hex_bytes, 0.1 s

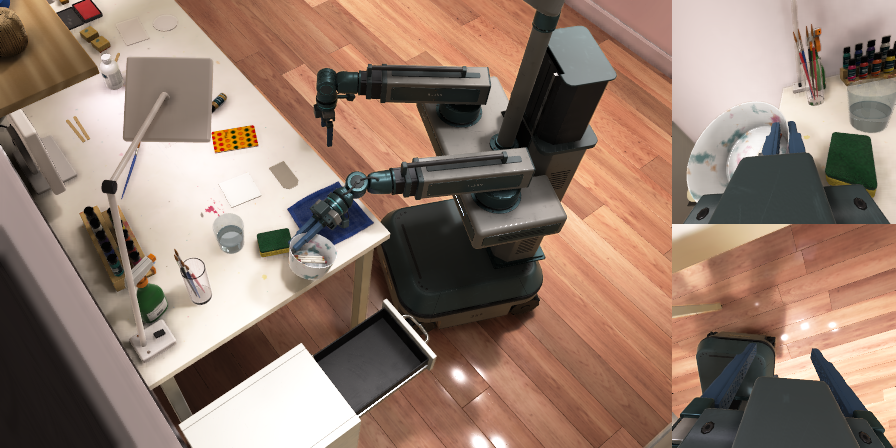R -7 1754 1542, 0 100 0, -22 0 97, 80. L -89 1568 982, -70 22 -68, -66 19 73, 11. Camera 2432, 1 83 56, 100 -1 0

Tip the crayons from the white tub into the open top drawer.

80080080080080080000078871187D80679A762EC0
